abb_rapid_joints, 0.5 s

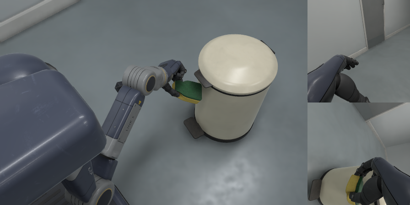R joints -1 -6 70 112 -1 -62 -30, 179 -591 324, -30 -37 -88, 71 -70 5, 36, tips 15 15 125, 24 66 126, 7 67 127, -10 41 65, -21 40 58. L joints -19 2 24 133 49 -90 -6, 358 45 489, 2 -58 -81, -84 43 -33, 96, tips 15 12 123, 21 -106 124, 4 -106 125, -13 -107 122, -28 -104 102. Torso joints 67. Camera -235 -241 1068, 46 -28 -84, -62 -78 -8
T_ROB_R: MoveAbsJ [-1.0,-6.5,69.8,111.6,-1.1,-62.1,-30.2], vmax, fine, tool0;
T_ROB_R: g_MoveTo 36.4;
T_ROB_R: Set_thumb [15.0,15.2,125.0];
T_ROB_R: Set_index [23.9,66.4,125.8];
T_ROB_R: Set_middle [6.8,66.8,126.7];
T_ROB_R: Set_ring [-9.9,40.7,65.1];
T_ROB_R: Set_little [-21.5,39.6,58.2];
T_ROB_L: MoveAbsJ [-19.3,1.6,24.1,133.4,49.5,-89.7,-5.5], vmax, fine, tool0;
T_ROB_L: g_MoveTo 96.0;
T_ROB_L: Set_thumb [15.0,12.0,123.1];
T_ROB_L: Set_index [21.1,-105.6,124.2];
T_ROB_L: Set_middle [4.0,-106.2,125.3];
T_ROB_L: Set_ring [-12.6,-106.9,121.5];
T_ROB_L: Set_little [-28.1,-104.4,102.2];
Set_torso [67.3];

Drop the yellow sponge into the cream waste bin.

T_ROB_R: MoveAbsJ [-1.2,-3.0,58.2,105.0,-34.3,-62.7,-0.9], vmax, fine, tool0;
T_ROB_R: g_MoveTo 21.3;
T_ROB_R: Set_thumb [15.2,23.5,124.1];
T_ROB_R: Set_index [23.9,62.6,125.3];
T_ROB_R: Set_middle [6.6,62.3,125.3];
T_ROB_R: Set_ring [-9.9,40.8,65.3];
T_ROB_R: Set_little [-21.2,39.6,58.2];
